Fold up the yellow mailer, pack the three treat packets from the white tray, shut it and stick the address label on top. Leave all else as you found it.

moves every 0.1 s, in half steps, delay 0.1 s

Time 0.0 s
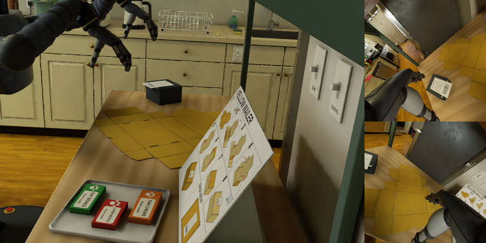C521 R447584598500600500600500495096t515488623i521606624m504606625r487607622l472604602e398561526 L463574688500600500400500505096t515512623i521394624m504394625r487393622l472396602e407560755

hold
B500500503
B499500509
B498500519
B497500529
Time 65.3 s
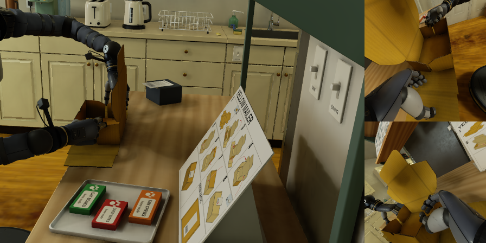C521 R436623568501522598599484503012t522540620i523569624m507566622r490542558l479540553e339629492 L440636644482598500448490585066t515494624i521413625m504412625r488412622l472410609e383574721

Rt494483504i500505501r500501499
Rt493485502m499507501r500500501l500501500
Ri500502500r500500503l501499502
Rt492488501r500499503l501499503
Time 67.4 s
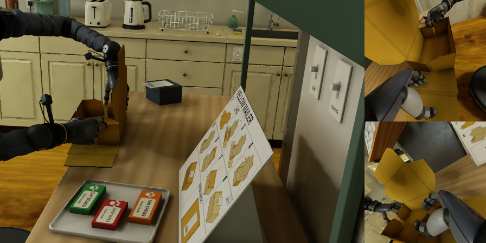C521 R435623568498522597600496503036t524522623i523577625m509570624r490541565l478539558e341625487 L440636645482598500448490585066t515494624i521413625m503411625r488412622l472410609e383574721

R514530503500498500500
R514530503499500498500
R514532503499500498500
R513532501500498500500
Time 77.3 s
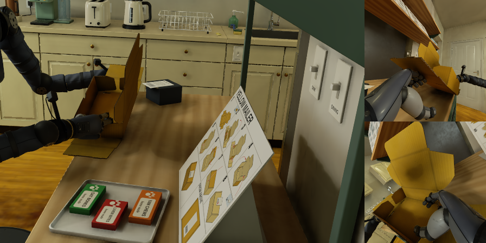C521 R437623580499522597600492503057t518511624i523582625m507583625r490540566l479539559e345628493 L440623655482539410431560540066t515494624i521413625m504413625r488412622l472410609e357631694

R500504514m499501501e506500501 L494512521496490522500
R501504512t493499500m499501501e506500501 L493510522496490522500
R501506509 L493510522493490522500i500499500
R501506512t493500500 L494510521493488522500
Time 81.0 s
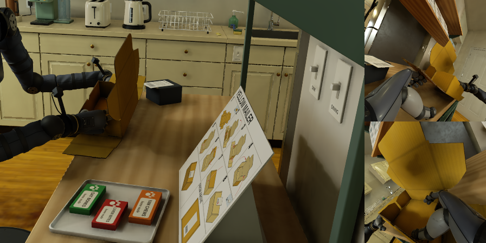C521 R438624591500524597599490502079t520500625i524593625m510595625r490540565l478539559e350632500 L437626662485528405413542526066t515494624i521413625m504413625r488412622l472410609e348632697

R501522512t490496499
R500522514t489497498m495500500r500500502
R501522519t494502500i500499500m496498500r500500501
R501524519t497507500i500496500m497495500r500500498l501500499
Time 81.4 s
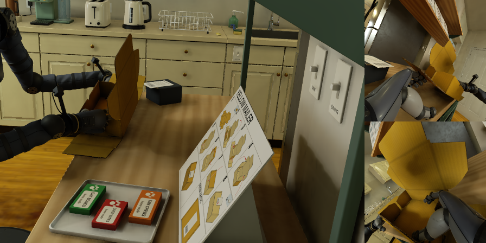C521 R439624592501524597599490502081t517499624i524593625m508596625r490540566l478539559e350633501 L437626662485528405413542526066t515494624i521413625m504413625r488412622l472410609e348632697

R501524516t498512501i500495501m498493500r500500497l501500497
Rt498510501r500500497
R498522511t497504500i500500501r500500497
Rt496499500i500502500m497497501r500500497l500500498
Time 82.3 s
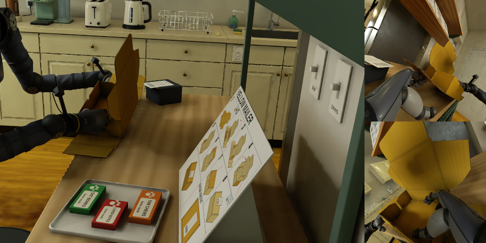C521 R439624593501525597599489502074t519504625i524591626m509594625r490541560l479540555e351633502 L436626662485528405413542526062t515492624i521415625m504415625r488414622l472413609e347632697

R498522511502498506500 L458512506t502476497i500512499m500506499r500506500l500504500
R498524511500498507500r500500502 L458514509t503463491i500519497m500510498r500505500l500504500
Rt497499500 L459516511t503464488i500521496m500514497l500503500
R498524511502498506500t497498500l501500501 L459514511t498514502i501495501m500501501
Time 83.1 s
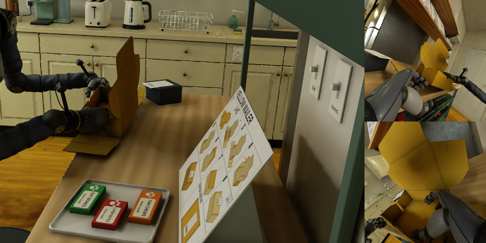C521 R439625596500534594600492504076t520503625i524593625m509594625r490540563l479539557e353635505 L417630666486528405413542526044t515481624i521423625m504423625r488423622l472420609e328632698

R500526507493498507500 L468480500506502498500
R500526507493500507500 L483458489516504494500m500501499
R500526507494500506500r500500502 L504442485536508486500m500501500
R501526504494498506500 L524436482556512479500
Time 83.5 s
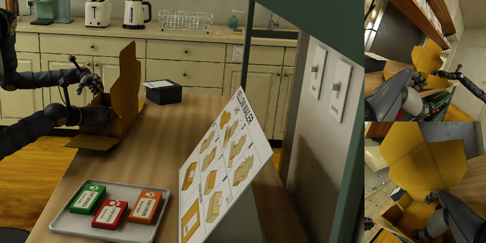C521 R439626597499542591600493504076t520503625i524593625m509595625r490540563l479539558e355635506 L411626666485534407414543529045t515483624i521423625m504422625r488423622l472420609e323630700

R501526504494500506500 L535438474565512478500
R501526504496500508500 L540444463565508478500
R499524503498500508500 L540450442562502485500
L541458422557494491500
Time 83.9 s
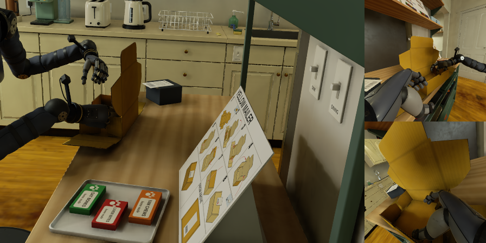C521 R439627598498549587600495505077t519502625i524593625m509595625r490540564l479539558e357635508 L418612660488577438425534557045t515483624i521423625m504423625r488423622l472420609e339614718

L539468418548492492500
L537476422540492492500e610468496
L539482426537492494500e626494461
L550490423538496496500e640498440
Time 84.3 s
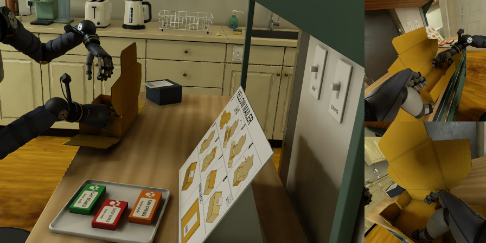C521 R439627598499550587600495505077t518502625i524593625m509595625r490540565l479539558e357635508 L426607644495595469423516562045t515483624i521423625m504423625r488423622l472420609e364605719

L559496419539500498500
L566506419538502499500
L566514429533504499500
L543512457521502498500
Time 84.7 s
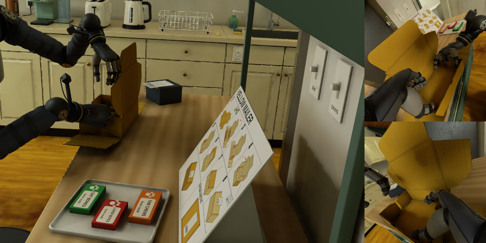C521 R439627598498550587600495505077t518502625i524593625m509595625r490540565l479539558e357635508 L439607628496600498423498564045t515483624i521423625m504423625r488423622l472420609e392602701

hold
hold
hold
hold
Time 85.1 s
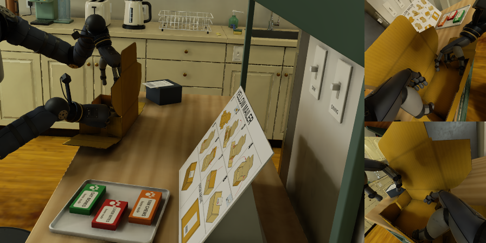C521 R439627598499550587600495505077t518502625i524593625m509595625r490540565l479539558e357635508 L442608625496600504424495564045t515483624i521423625m504423625r488423622l472420609e395601698

L503502498
L505504497
L506504498
hold
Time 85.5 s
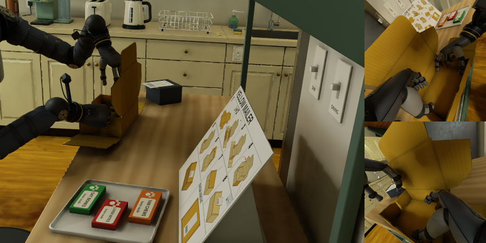C521 R439627598498550587600495505077t518502625i524593625m509595625r490540565l479539558e357635508 L443608625496600503424495564045t515483624i521423625m504423625r488423622l472420609e394602698

hold
L503542501
L504584502501502502500
L502596503
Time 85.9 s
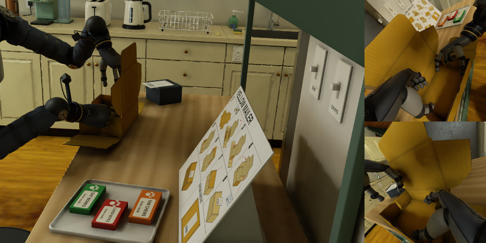C521 R439627598498550587600495505077t518502625i524593625m509595625r490540565l479539558e357635508 L443614625496600503424495565045t515483624i521423625m504423625r488423622l472420609e391605699

L503590501
L502584499
R499520503 L502576499
R499508503 L503560501
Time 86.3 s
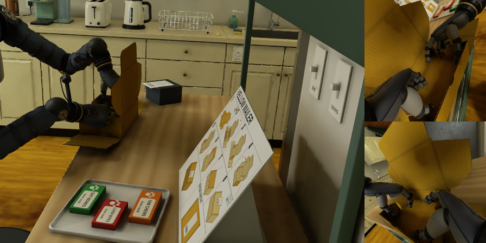C521 R439627598498550587600495505077t518502625i524593625m509595625r490540565l479539558e357635508 L443631625496600504424494565045t515483624i521423625m504423625r488423622l472420609e385611700

R500494500 L501546502
R501474497505500504500 L499532503
R502456496 L498532504m500497501
R504442495t499499500r500500501l500500501 Li501496502m500496501
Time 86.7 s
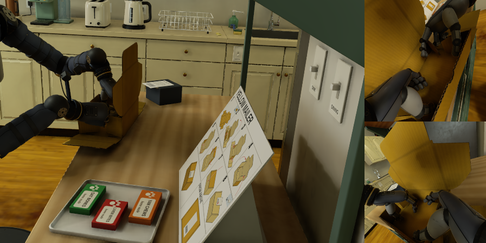C521 R439623597498549587600497505076t516502625i524593625m506593625r490540565l479539558e359634507 L444637624499600502424498565042t515483624i521426624m504426624r488423622l472420609e381613701

R502436489 Lm500495502
R497448478503502501500 Li501494503m500494502
R490464463
R476476439503504501500 Li500493502m500494502
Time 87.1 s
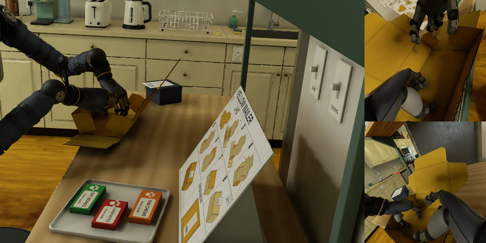C521 R438612594498548588600497504077t515501625i524593625m506593626r490540566l478539559e362632506 L444637625499600501424499565042t515483624i521427624m504426624r488423622l472420609e381613701

R462482417506506501500 Li500492502
R454488406507504500500 Li500491502m500495502
R451494405506504501500
R452502414501502504500 Li500490501
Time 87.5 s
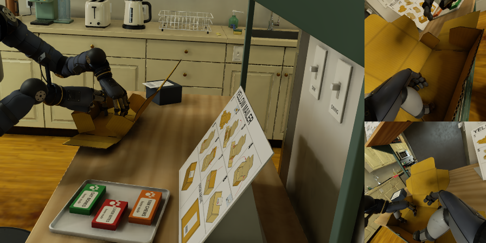C521 R429607578502545589600496500077t515501625i524593625m506593626r490540566l478539559e349627491 L444637625499600501424499565043t515483624i521426625m504424625r488423622l472420609e381613701

R455510422498498508500 Lm500495501
R456518424498496508500 Li501489501
R454528425497496509500e410446466
R451538427498496511500e408466492 Li501488501
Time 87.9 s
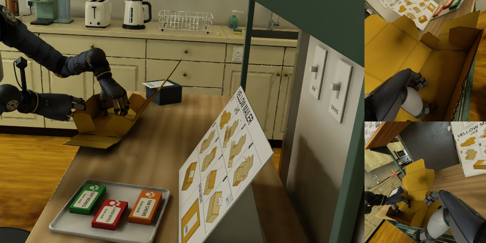C521 R416609557499546589600501500077t515501625i524593625m506593626r490540566l478539559e324611475 L444637625499600501424499565044t515483624i521426625m504423625r488423622l472420609e381613701

R455542434498496511500
R475530459 Li501487501
R494514484
hold
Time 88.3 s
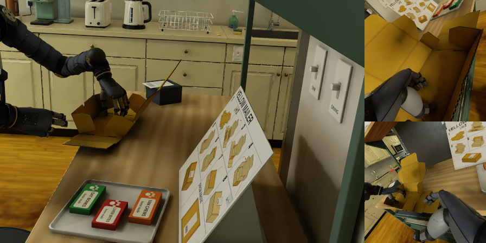C521 R407615546495547588600507502077t515501625i524593625m506593626r490540566l478539559e312609476 L443637625499600501424499565045t515483624i521425625m504422625r488423622l472420609e381613701

Li501487501
Lm499497502
Li500486500
R509504499
R511506498 Li501485500
R511504498 Li501486501m500497502
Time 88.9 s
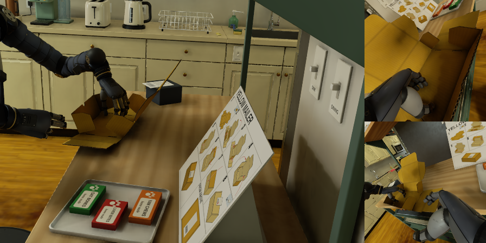C521 R407615546495547588600507502077t515501625i524593625m506593626r490540566l478539559e312609476 L443637625499600501424499565045t515483624i521424625m504422625r488423622l472420609e381613701

Lm500497502
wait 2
Rt500499500i500501500 Lm500498502
Rt500497500i499504501m500502500r500500503l501500501
Rt500493500i498506501m499506500r499501523l501497512 Li501486501
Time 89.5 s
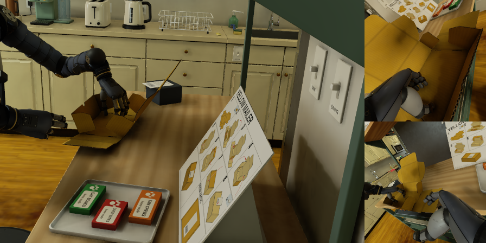C521 R408615546495547588600507502078t515500625i524593625m506593626r490540566l478539559e313609476 L443637625500600501424499565045t515483624i521423625m504423625r488423622l472420609e381613701

Rt500490499i498510499m498510500r497524550l500507536
Rt500491498i498508498m498511499r496553551l495538547
Rr498564531l490564530
Rt500497499m499504500r500540508l493553509
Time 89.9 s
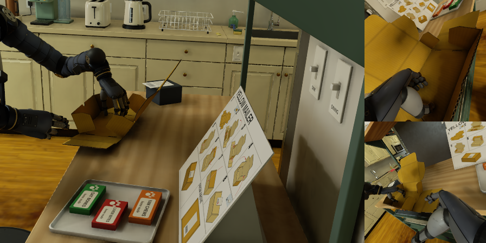C521 R408615546495547588600507502096t515491624i522603625m505602625r488560615l478546596e313609476 L443637625500600501424499565045t515483624i521423625m504422625r488423622l472420609e381613701

Ri500501500r501520498l498529495
Rr501508498l501511495
Lm499499502
Rr500502500l500504498
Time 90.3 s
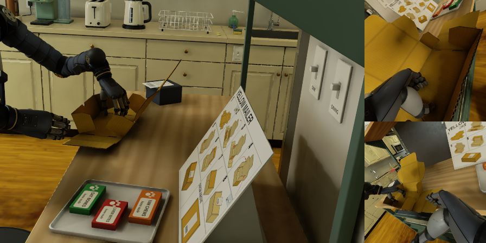C521 R408615546495547588600507502096t515488623i521606624m504607625r488606622l472602603e313609476 L443637625500600501424499565045t515483624i521423625m504423625r488423622l472420609e381613701

R494514502499498506500t500513502i500493501m500492500r500491500l500497502 Li500486501
R468534507499496517500t500517502i500489501m500488500r500488500l500492505
R458554513507504524500t500515501i500487501m500489500r500488500
R470568520523528523500t500505500i500489500m500488500r500489500l500494503 Lm500498501
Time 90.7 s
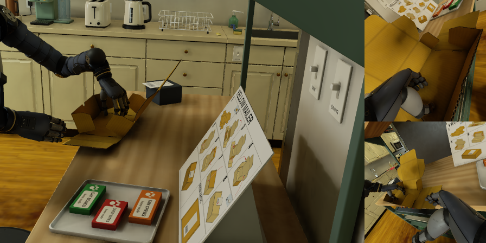C521 R404619546491547588599512504086t515498625i521599625m504600625r488599622l472600604e310608476 L443637625500600501424499565045t515483624i521424626m504423626r488423622l472420609e381613701

R487578523531544518500t500503500i500495500m500495500r500495500l501493503
R499580524527544511500t500502500i500496500m500495500r500495500l500498501 Li501485500
R513568520522536507500t500504500i501500500m500501500l500496502
R527542515517530503500t500511500i500496500m500498500 Li501485500m500499501
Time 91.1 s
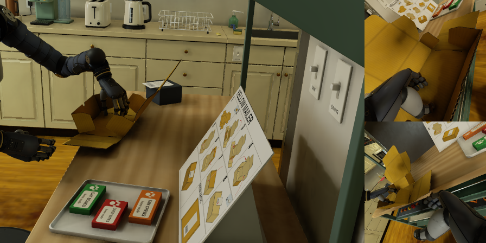C521 R400635552513527595594527479069t515505625i521588626m504590625r488589622l472592608e292617496 L443637625500600501424499565046t515483624i521423626m504422625r488423622l472420609e381613701

R545520513511526502500t500502500i500499500
R561508512508522502500t500509500i499494500m500495500
R559494509506516498500t500495500i500501500m500499500 Lm500500501
R533472507503504491500
